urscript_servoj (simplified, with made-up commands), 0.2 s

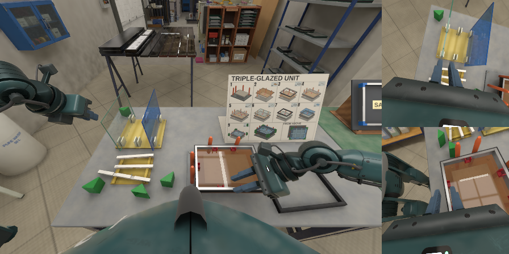R joints 75 78 -101 137 -80 39 -46, 283 -139 132, 0 69 -72, 100 0 0, 24. L joints 44 74 -31 127 -114 85 44, 452 326 255, 55 -1 -84, -1 -100 1, 16. Torso joints 467. Base. Head 0 45. Camera 111 0 548, 71 0 -71, 0 -100 0
right: servoj([1.3053, 1.3618, -1.7585, 2.3835, -1.3977, 0.6822, -0.8094])
right: rq_move(198)
left: servoj([0.7698, 1.2855, -0.5384, 2.2203, -1.9908, 1.4766, 0.7707])
left: rq_move(219)
set_torso([0.467])
set_base([0.000, 0.000, 0.0000])
set_head([-0.0016, 0.7843])

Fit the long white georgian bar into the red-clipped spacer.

right: servoj([1.3430, 1.2478, -1.7298, 2.4079, -1.5132, 0.6928, -0.5746])
left: servoj([0.7300, 1.3591, -0.5138, 2.1861, -1.9438, 1.4032, 0.7149])
